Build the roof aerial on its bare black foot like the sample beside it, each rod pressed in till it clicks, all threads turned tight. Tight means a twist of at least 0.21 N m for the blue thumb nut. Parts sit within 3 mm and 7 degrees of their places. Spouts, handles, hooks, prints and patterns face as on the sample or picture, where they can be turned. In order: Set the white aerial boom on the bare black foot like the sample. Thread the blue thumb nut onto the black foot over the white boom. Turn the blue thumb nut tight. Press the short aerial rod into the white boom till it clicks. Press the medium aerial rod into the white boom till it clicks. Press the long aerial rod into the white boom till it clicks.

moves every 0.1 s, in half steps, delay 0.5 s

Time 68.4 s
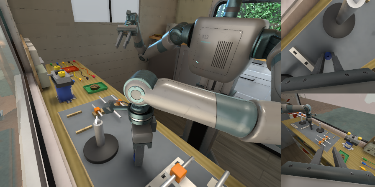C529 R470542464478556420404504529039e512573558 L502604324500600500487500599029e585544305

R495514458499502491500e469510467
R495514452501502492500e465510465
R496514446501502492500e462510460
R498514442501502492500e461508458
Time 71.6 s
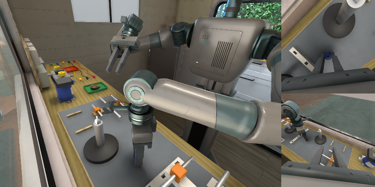C529 R471553388469567432411506546039e461552499 L502604324500600500487500599029e585544305

R501496496501502503500e496490494
R503498497e497494497
R504498499499500502500
hold
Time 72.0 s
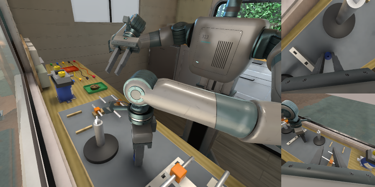C529 R471553386465566434413502548039e459546497 L502604324500600500487500599029e585544305

hold
hold
R510500489500502500500 L502486501
R520506477502504501500 L503470499500498500500
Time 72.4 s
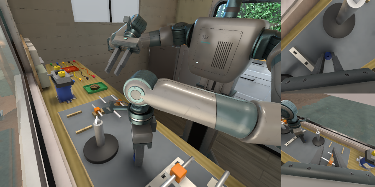C529 R471553385463566435413500550039e458543496 L502604324500600500487500599029e585544305

R539516458503506499500 L502448494499490502500
R557526441505508497500 L501434490500480500500
R573534429505510497500e506526357 L499420485500470500500
R584538424505512497500e508500351 L495414482500464500500e489432496
